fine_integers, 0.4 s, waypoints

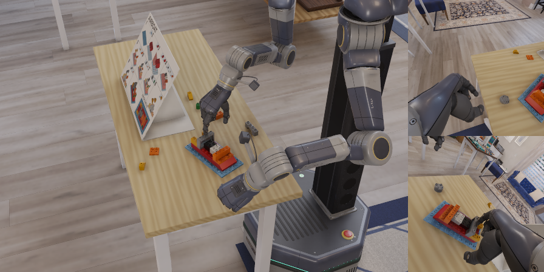R 398 -52 83, 0 1 -100, 95 31 0, 48, tips 15 4 124, 15 90 126, 6 43 74, -10 40 66, -21 39 59. L 478 270 112, -27 -50 -82, -95 0 31, 12, tips 15 -28 124, 15 -66 125, 6 -43 74, -10 -40 66, -21 -39 60. Base. Camera 861 1092 1111, -26 -71 -66, -93 36 -2
39827,-5164,8272,-18421,-25427,-85,4753,1537,419,12407,1541,9042,12607,619,4303,7411,-1006,3995,6619,-2116,3915,5944,47837,27035,11224,18772,-17248,1965,1190,1548,-2771,12423,1496,-6597,12545,628,-4326,7420,-1018,-4008,6562,-2115,-3920,5953,0,0,0

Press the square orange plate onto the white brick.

39806,-5158,8505,-18401,-25424,-26,4706,1541,417,12406,1541,8942,12507,621,4330,7334,-1016,4016,6568,-2148,3916,5877,47800,27029,11239,18769,-17246,1971,1199,1565,-2793,12424,1478,-6562,12536,658,-4369,7384,-1022,-4008,6576,-2153,-3915,5894,-9,-15,0
